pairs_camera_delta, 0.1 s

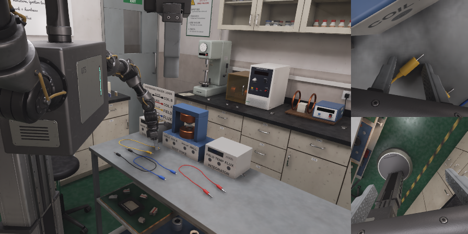R -5 -87 413, -4 94 33, -1 33 -95, 110. L -119 186 1582, 14 93 33, 8 32 -94, 42. Base. Camera 709, 4 -94 -32

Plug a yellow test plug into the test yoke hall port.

R: position x=+0 y=+0 z=+0 | L: position x=+0 y=+1 z=+1 rotation rx=+0.1 ry=+0.0 rz=+0.0 | base forward=+0 left=+0 turn_left=+0.0
